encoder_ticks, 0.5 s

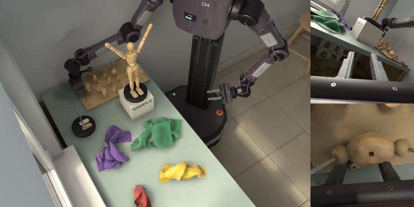R joints 25 21 31 50 -23 -81 18, 498 -530 768, 0 0 -100, 54 84 0, 59. L joints -22 39 -64 66 55 66 -109, 192 149 772, 64 -76 12, -72 -54 43, 30. Torso joints 794. Base. Camera 1274 391 2207, -51 -28 -82, -46 89 -2
2331,2286,2402,2614,1788,1128,2257,59,1801,2487,1316,2799,2677,2803,806,30,794,0,0,2048

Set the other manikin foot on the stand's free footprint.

2334,2288,2400,2609,1789,1131,2256,39,1801,2487,1316,2799,2677,2803,806,30,794,0,0,2048
